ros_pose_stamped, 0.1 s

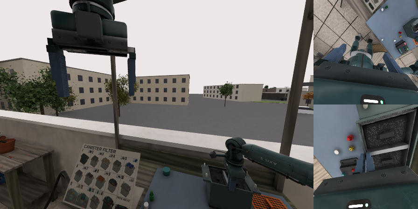R 432 -487 158, 0 0 -100, 82 -57 0, 4. L 352 20 607, 0 0 -100, 0 -100 0, 110. Base. Camera 118 -27 607, 95 -29 -14, -29 -96 0
right_pose: {position: {x: 0.4320, y: -0.4874, z: 0.1584}, orientation: {x: -0.886, y: -0.464, z: 0.000, w: 0.000}}
right_gripper: {position: 0.0042}
left_pose: {position: {x: 0.3518, y: 0.0203, z: 0.6067}, orientation: {x: 1.000, y: 0.000, z: 0.001, w: 0.000}}
left_gripper: {position: 0.1100}
base: {forward: 0.0000, left: 0.0000, turn_left: 0.000}

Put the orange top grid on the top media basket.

right_pose: {position: {x: 0.4278, y: -0.4841, z: 0.1604}, orientation: {x: -0.886, y: -0.464, z: 0.000, w: 0.000}}
right_gripper: {position: 0.0000}
left_pose: {position: {x: 0.3518, y: 0.0204, z: 0.6067}, orientation: {x: 1.000, y: 0.000, z: 0.001, w: 0.000}}
base: {forward: 0.0001, left: 0.0002, turn_left: 0.000}
